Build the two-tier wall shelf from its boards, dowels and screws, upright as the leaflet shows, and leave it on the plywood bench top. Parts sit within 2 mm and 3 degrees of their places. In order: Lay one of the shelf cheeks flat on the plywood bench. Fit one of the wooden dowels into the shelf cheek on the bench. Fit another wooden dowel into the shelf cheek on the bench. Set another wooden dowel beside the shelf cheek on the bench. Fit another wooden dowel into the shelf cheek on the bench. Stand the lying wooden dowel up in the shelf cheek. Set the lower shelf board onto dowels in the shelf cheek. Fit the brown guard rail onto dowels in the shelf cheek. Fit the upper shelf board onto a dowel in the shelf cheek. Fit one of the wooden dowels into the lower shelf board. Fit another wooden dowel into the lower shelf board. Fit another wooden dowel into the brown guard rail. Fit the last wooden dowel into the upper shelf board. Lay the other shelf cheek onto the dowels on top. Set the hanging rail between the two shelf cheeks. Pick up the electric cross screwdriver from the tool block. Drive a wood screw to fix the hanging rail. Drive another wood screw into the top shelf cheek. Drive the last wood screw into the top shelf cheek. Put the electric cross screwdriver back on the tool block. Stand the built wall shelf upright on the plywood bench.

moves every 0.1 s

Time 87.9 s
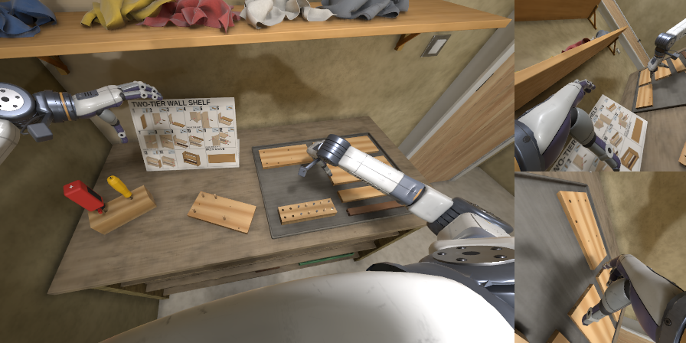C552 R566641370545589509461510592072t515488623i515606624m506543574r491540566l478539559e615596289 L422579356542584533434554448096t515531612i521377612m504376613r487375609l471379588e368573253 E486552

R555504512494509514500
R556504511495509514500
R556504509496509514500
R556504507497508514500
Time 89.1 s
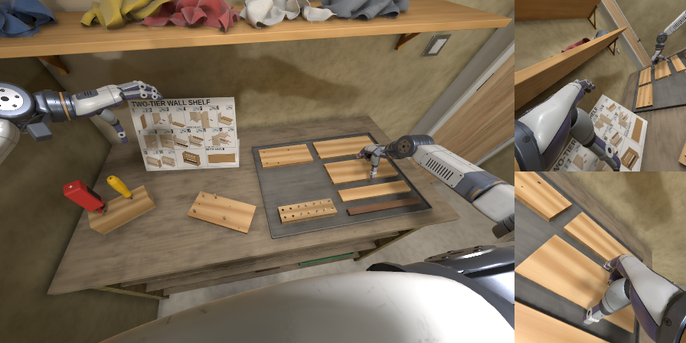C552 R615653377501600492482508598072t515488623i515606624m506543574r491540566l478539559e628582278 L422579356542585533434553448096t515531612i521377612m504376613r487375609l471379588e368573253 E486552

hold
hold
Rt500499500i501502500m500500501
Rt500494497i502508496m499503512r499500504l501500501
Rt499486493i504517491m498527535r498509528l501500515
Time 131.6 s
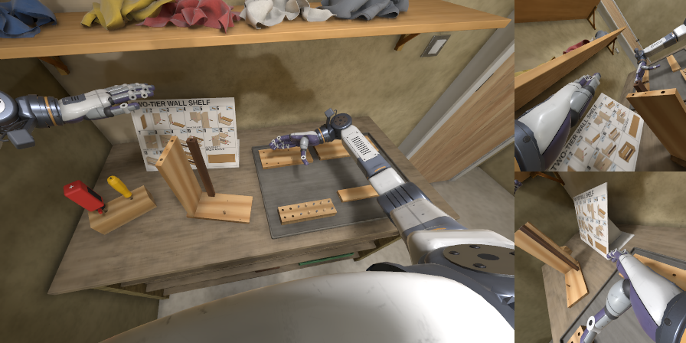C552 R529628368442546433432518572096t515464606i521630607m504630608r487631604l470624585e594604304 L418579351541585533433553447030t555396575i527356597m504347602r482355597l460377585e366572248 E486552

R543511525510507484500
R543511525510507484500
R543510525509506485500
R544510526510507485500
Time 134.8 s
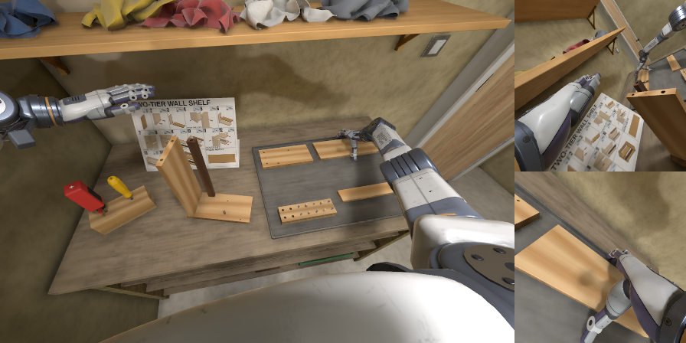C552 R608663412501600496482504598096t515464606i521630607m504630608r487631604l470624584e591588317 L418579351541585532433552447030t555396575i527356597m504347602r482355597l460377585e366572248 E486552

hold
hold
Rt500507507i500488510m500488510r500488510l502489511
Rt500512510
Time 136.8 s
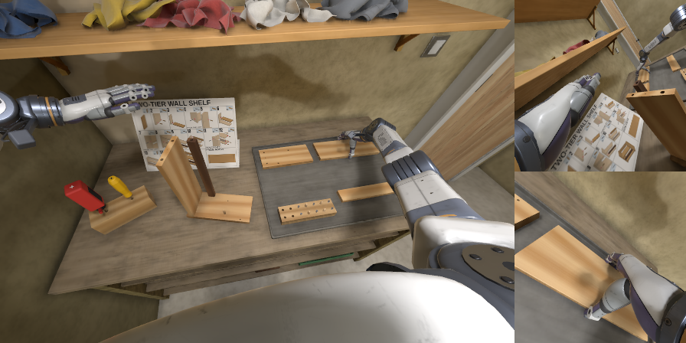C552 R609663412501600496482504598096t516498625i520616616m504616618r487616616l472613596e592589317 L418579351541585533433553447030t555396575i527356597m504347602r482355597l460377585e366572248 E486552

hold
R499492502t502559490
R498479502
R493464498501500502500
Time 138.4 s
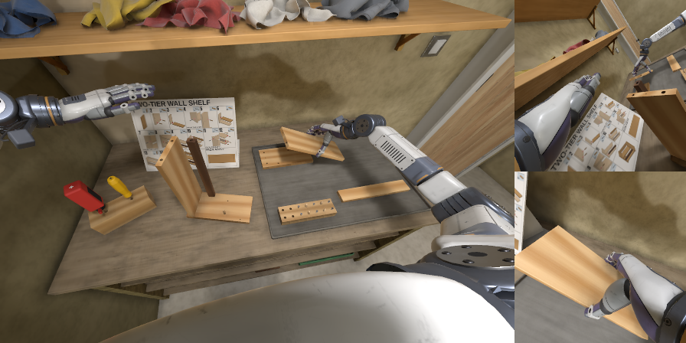C552 R557635388455589491479500598096t514499625i521617616m504617618r488617615l472613596e615593292 L418579351541585532433553447030t555396575i527356597m504347602r482355597l460377585e366572248 E486552

R455487474499498519500e501511487
R455487474499498519500
R456488474499499519500t502557490r500487504
R456488474499499519500
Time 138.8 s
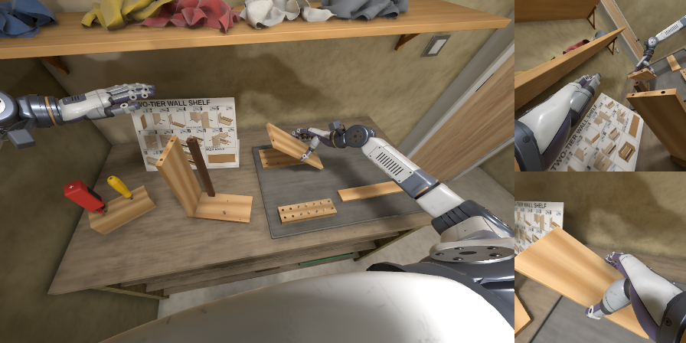C552 R537629377434574488478495597096t514499625i521617616m504617618r488617616l472613596e615598287 L418579351541585532433553447030t555396575i527356597m504347602r482355597l460377585e366572248 E486552

R456488473499499519500
R456487472499499519500
R457488472498500519500
R457488471497501518500
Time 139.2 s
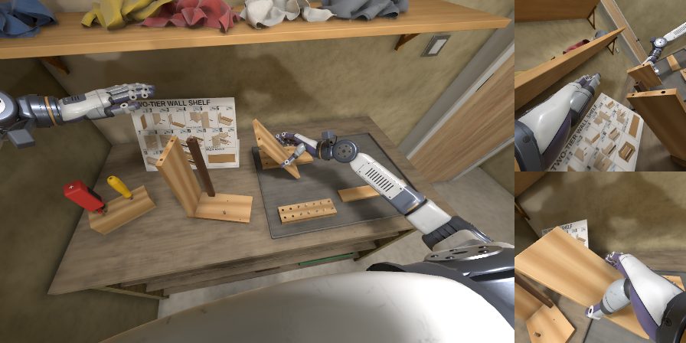C552 R518623365417554487479491597096t514499625i521617616m504617618r487617616l472613596e611607281 L418579351541585532433553447030t555396575i527356597m504347602r482355597l460377585e366572248 E486552

R457488471497502517500
R457488470497503517500t503557490
R457489469497503517500
R457489468497504516500
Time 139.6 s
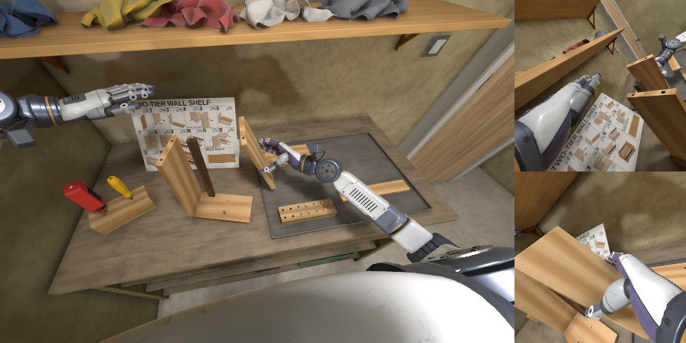C552 R500618353406531488485491598096t514499625i521617616m504617618r487617616l472613596e604616274 L418579351541585532433552447030t555396575i527356597m504347602r482355597l460377585e366572248 E486552

R456488467497506515500
R457487467496507514500
R458488467496508513500t504557490m500482503
R462490469496509511500
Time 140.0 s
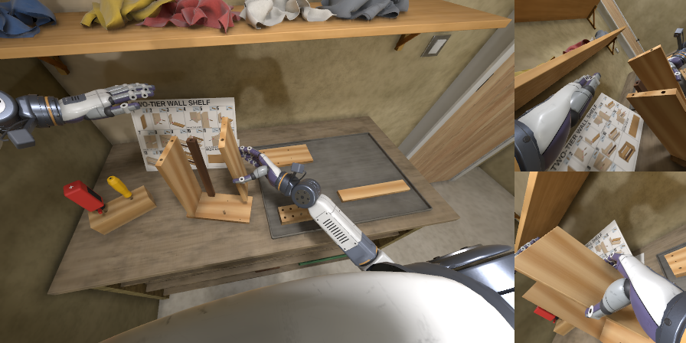C552 R482612340401511496496495600096t514499625i521617616m504617618r487617616l472613596e583631257 L418579351541585532433552447030t555396575i527356597m504347602r482355597l460377585e366572248 E486552

R467492473496509509500e441516450
R475499480497507507500e460506463
R483507486498504505500e477501475
R492514493499502502500e494500487
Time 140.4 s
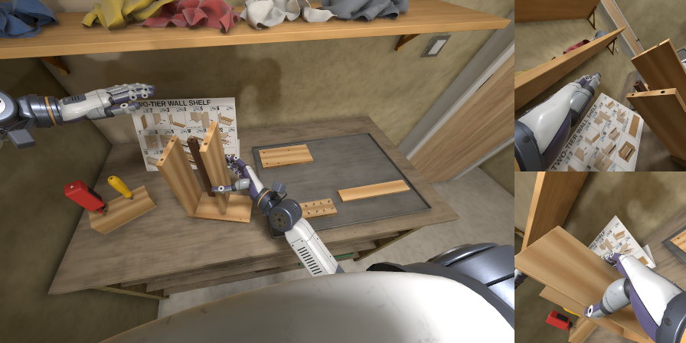C552 R471611331400500507507500600096t515499625i520617616m504617618r487617616l472613596e565636240 L418579351541585532433553447030t555396575i527356597m504347602r482355597l460377585e366572248 E486552

R498515498e505499498
R500511499e507499502
Re504500501
hold
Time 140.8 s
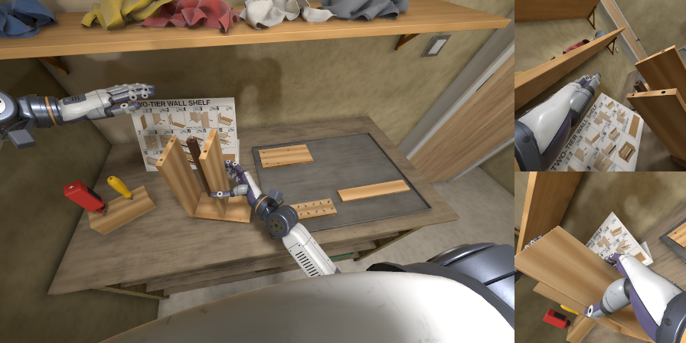C552 R471616330400500507507500600096t515499625i520617616m503617618r487617616l472613596e566635239 L418579351541585532433552447030t555396575i527356597m504347602r482355597l460377585e366572248 E486552

R500499500
hold
R500500500501500500500 L506500500
R499501500502500501500 L515500499e499497499
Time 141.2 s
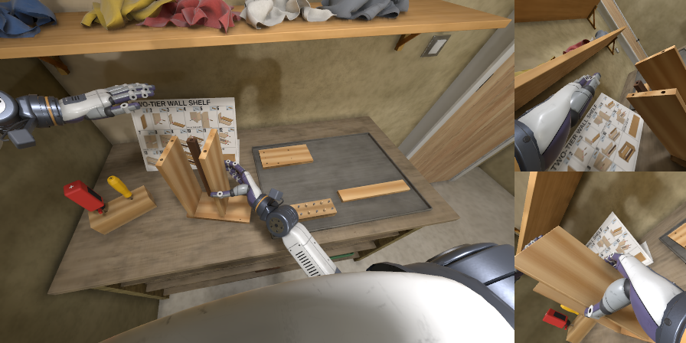C552 R471616331400500507507500600096t515499625i520617616m503617618r487617616l472613596e567635240 L419579351541585532433553447030t555396575i527356597m504347602r482355597l460377585e366572248 E486552

R499502500 L528501498500498500500
L540501498500497500500
L548502497500497500500
Rt503556491i500473507m501481504r501487505 L551502496
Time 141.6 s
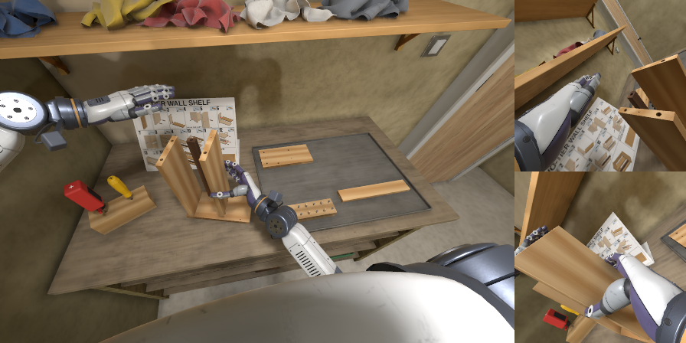C552 R470616331400499507507498600096t515499625i520617616m503617618r487617616l472613596e568635241 L434580350540585533435552445030t555396575i527356597m504347602r482355597l460377585e367571250 E486552

L550503495500498500500
L550502495e506494518
Rm501481503r501490504 L550502494501499500500e507495519
Rt501556491r501491503 L549502493
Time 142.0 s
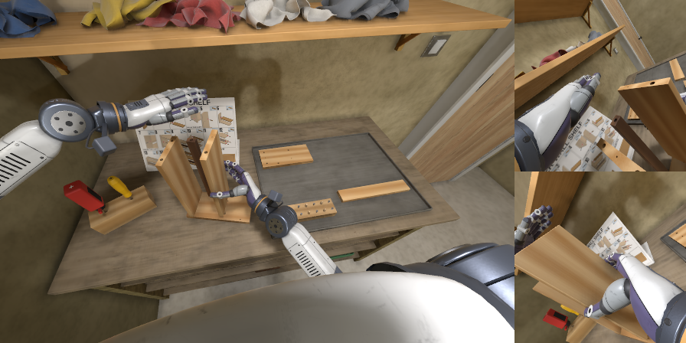C552 R470616331400499507507498600096t516499625i520617616m504617618r487617616l472613596e568635241 L454581348539585534436552444030t555396575i527356597m504347602r482355597l460377585e369570257 E486552

L548502493
L545502493500499499500
L538504494
L528510495
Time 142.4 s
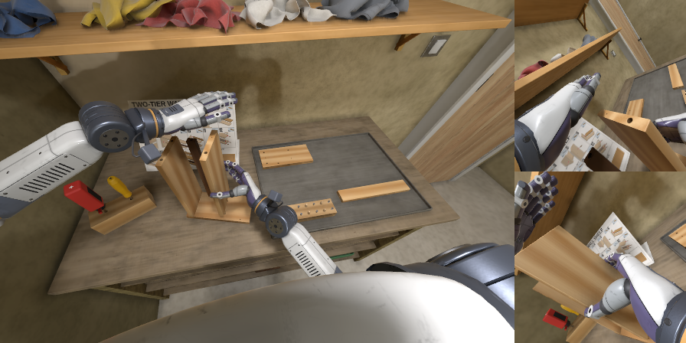C552 R470616331400499507507498600096t515499625i520617616m504617618r487617616l472613596e568635241 L473582346539585535437553443030t555396575i527356597m504347602r482355597l460377585e375572266 E486552

L517515497
L507518498
L502515499
Rr500489504
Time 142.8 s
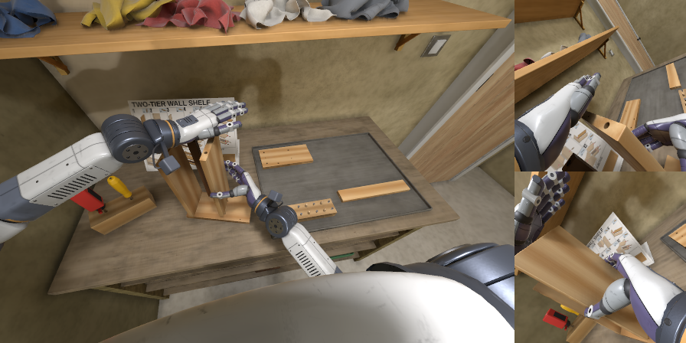C552 R470616331400499507507498600096t515499625i520617616m504617618r487617616l472613596e568635241 L478588345539585535437553443030t555396575i527356597m504347602r482355597l460377585e377577268 E486552

L500502500
hold
hold
R501500500501499500500 L500504500
R501502500501499499500 L500507500
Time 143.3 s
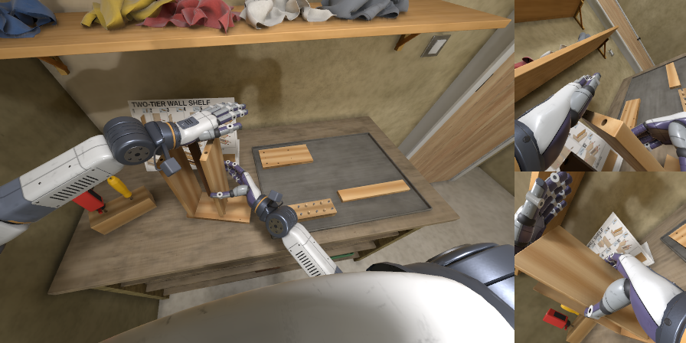C552 R470616331400499507507498600096t515499625i520617616m504617618r487617616l472613596e569635241 L477589345539585535437553443030t555396575i527356597m504347602r482355597l460377585e377577268 E486552

R501504500 L500510500
R501505500 L500511500
R501504500 L500511500
R500503500 L500510500
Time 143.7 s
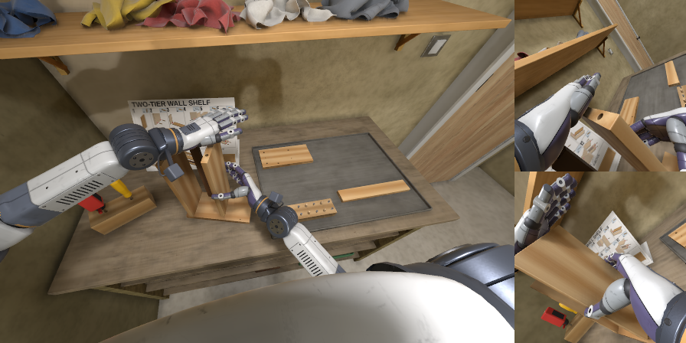C552 R471618331400500506506498600096t515499625i520617616m504617618r487617616l472613596e570635242 L477594345539585535437553443030t555396575i527356597m504347602r482355597l460377585e377579267 E486552

R500502500t500555491r501490503 L500508500
L500506500
Lt499499500
Rr501487504
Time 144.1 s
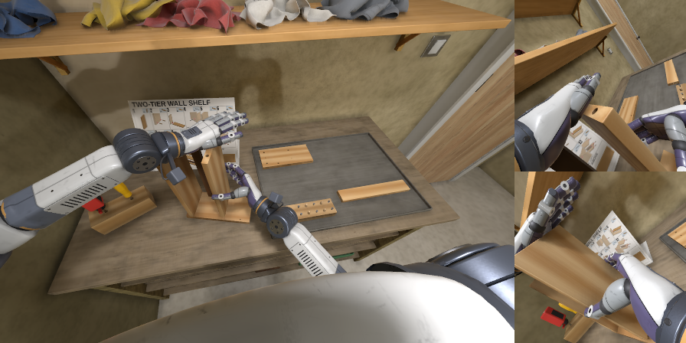C552 R471619331400500506506498600096t515499625i520617616m504617618r487617616l472613596e571635243 L478596345539585535437553443030t555396575i527356597m504347602r482355597l460377585e378580266 E486552

L500501500t500499500
hold
Lt501500500
R500500499t499529500i500487505m501490502r501493503 L500505500
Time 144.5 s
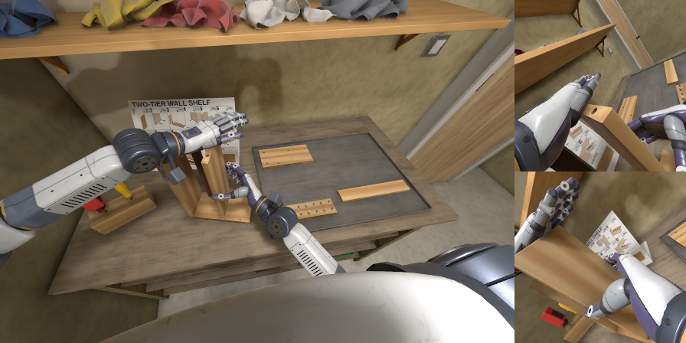C552 R471619331400500506506498600096t515499625i520617616m504617618r487617616l472613596e570635243 L478596345539585535437553443030t556396574i527356597m504347602r482355597l460377585e378580266 E486552

Rt501500500i500500501m500500501r500500501l500501500 L500513500t501500500
Rt500498499i500502498m500502498r500502498l500502498 L500520500t499500500
Rt501496498i501504497m500504497r500504497l500504497 L499524500
Rt501490497i501507494m500509493r501507493l500510490 L500525500
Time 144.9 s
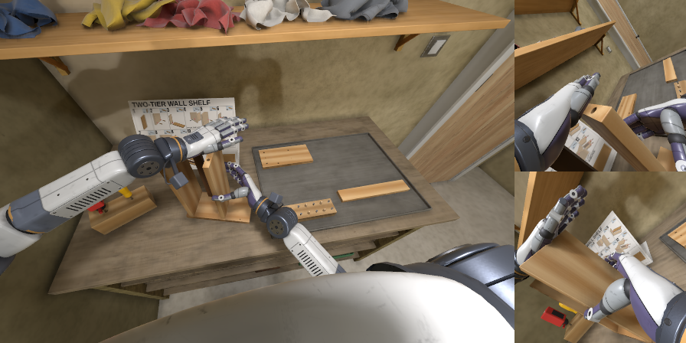C552 R471619331400500506506497600096t515495624i520621613m503621615r487620613l472616593e570635243 L477601345539585535437552443029t554396574i527356597m504347602r482355597l460377585e378582266 E486552

Rt499477490i501509492m501509492r501507494l499508492 L500528500
Rt498479491i501507495m501503497r501504497l499504495 L500533500t501500500
Rt497485492i501501500m501498502r500501500l500500499 L500539501t501500500e503517492
Rt501493495i500495505r500499501l500499501 L500540501502499500500t502501500e503518491
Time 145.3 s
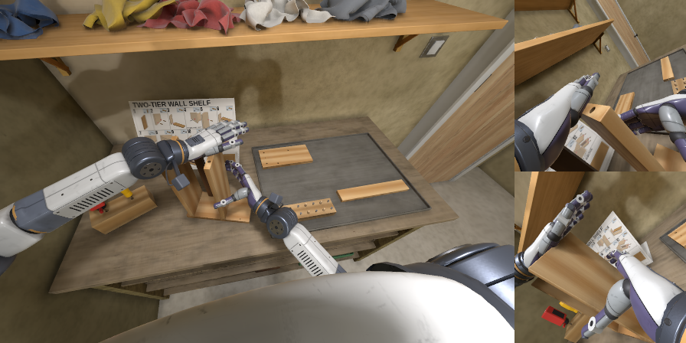C552 R471619331400500506506497600096t513472614i521628608m504626612r487626609l471621587e570635244 L477603346538586533436551442028t553395574i527356597m504347602r482355597l460377585e378582267 E486552

Ri500495505m500498502l500499502 L499502504500500500500
Rl500499501
Lt503502501
Lt500500501
